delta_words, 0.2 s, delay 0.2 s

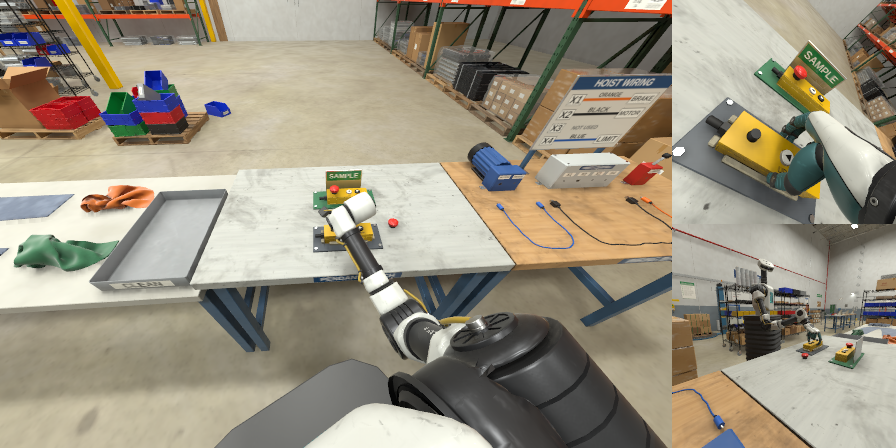R 45 600 565, 0 100 0, -7 0 100, 51, tips 16 11 124, 24 77 125, 7 78 125, -10 43 56, -22 41 51. Base. Head -30 45. Camera 648, 0 71 70, 100 0 0

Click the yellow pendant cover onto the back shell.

R up 4 near 1 tipaway 0 close 15t504546486i498477495m499478493r500500500l501500501 B500500500 E501500
